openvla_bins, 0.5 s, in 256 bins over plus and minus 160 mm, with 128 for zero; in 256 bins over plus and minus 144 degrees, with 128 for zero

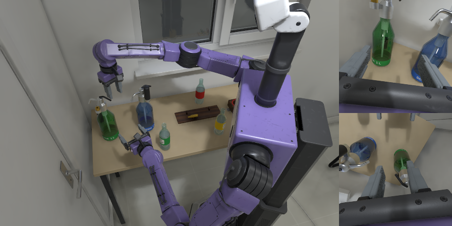R -245 -91 1062, 0 70 72, -67 53 -52, 44. L -186 92 1137, -56 -48 67, 82 -42 39, 94. Base. Camera 1075, -2 -70 -72

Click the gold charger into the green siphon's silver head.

128 128 128 128 128 128 120 128 128 128 128 128 128 255 55 127 130
